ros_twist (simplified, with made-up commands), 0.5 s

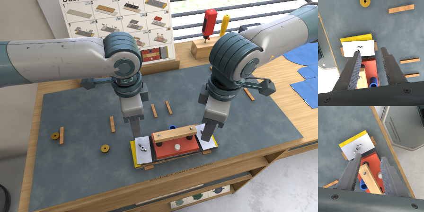R 398 -88 148, -1 -1 -100, -81 59 1, 42. L 477 111 135, 0 -1 -100, 100 -3 0, 43. Base. Camera 161 124 632, 59 -16 -79, -26 -96 0

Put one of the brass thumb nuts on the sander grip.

right_twist: {linear: {x: 0.073, y: 0.274, z: -0.002}, angular: {x: -0.01, y: -0.01, z: 0.06}}
right_gripper: {position: 0.042}
left_twist: {linear: {x: 0.095, y: 0.275, z: -0.079}, angular: {x: -0.01, y: 0.01, z: 0.02}}
left_gripper: {position: 0.043}
cmd_vel: {linear: {x: 0.000, y: 0.000}, angular: {z: 0.000}}
